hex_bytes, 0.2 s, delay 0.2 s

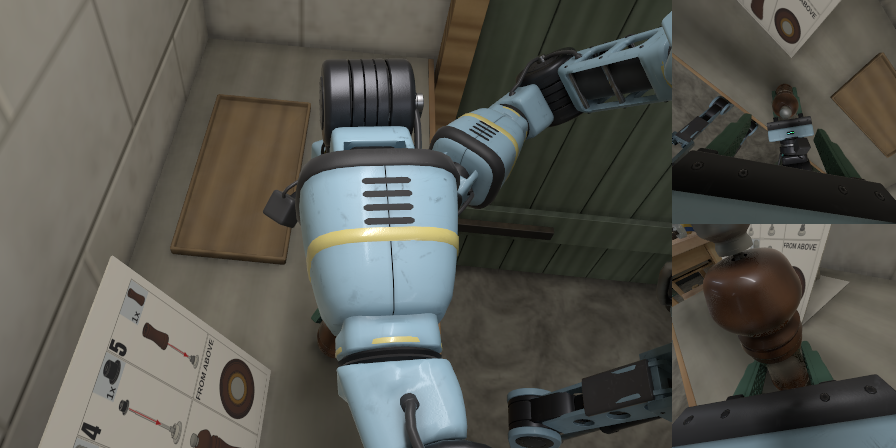R 34 711 353, -57 51 -64, -75 0 66, 46. L 40 523 356, 1 100 0, -42 0 91, 87. Base. Camera 766, 4 80 59, 100 -5 0

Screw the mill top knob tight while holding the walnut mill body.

800800800800800800AD780181F8FB800800800AC1800800800
